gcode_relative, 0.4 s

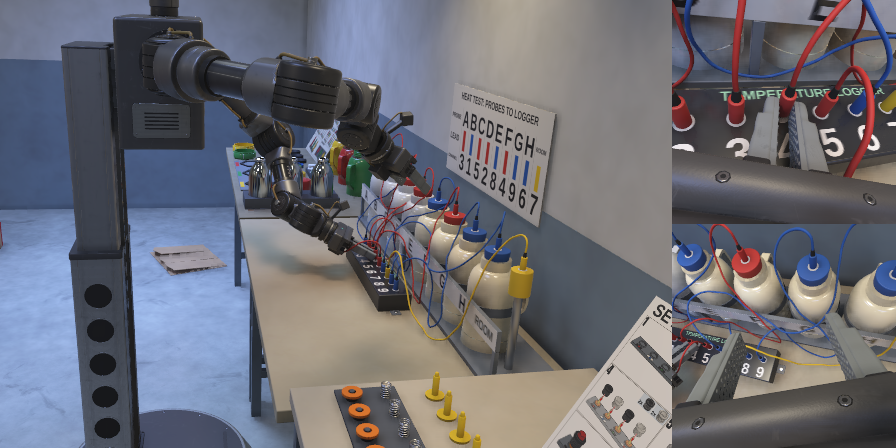R 575 -265 1108, 70 30 -65, 39 -92 0, 70. L 582 52 822, 86 -29 -43, -32 -95 1, 11. Base. Camera 118 -1598 1460, 20 93 -31, 98 -20 5

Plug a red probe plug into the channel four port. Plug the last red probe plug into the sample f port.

T2 G91 G1 X0.3 Y-0.9 Z-2.2 A0.9 B1.2 C0.1 S0.4
